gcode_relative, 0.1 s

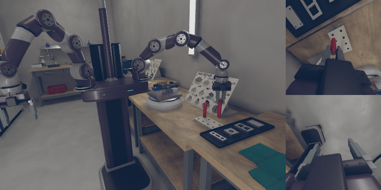R 269 -479 255, 0 0 -100, 0 -100 0, 94. L 411 549 180, 1 1 -100, -61 -79 -1, 21. Base. Camera 1073 -214 537, -89 35 -30, 39 92 -6

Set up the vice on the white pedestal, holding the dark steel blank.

T2 G91 G1 X-15.2 Y-2.5 Z15.9 A0.1 B-0.1 C2.5 S0.0
